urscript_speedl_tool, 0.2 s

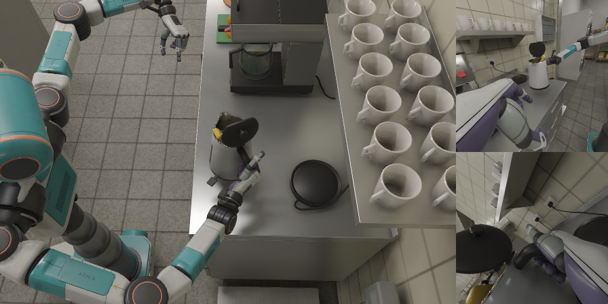R 31 996 577, -20 -7 98, 98 3 20, 0, tips 65 96 79, 21 37 77, 5 30 65, -11 28 62, -29 44 74. L -219 971 974, -23 82 -53, -80 15 58, 36, tips 15 -10 122, 15 -85 123, 7 -36 86, -9 -32 78, -18 -33 70. Camera 1215, -1 86 50, 100 2 0

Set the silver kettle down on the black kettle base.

speedl(in_tool([0.038, 0.069, -0.170, -0.49, 0.04, -0.06]), a=5) # right
rq_move(255) # right
set_thumb([0.000, 0.000, 0.000]) # right
set_index([0.000, 0.000, 0.000]) # right
set_middle([0.000, 0.000, 0.000]) # right
set_ring([0.000, 0.000, 0.000]) # right
set_little([0.000, -0.002, -0.005]) # right
speedl(in_tool([0.000, 0.000, 0.000, 0.00, 0.00, 0.00]), a=5) # left
rq_move(158) # left
set_thumb([0.000, 0.000, 0.000]) # left
set_index([0.000, 0.000, 0.000]) # left
set_middle([0.000, 0.000, 0.000]) # left
set_ring([0.000, 0.000, 0.000]) # left
set_little([0.000, 0.000, 0.000]) # left
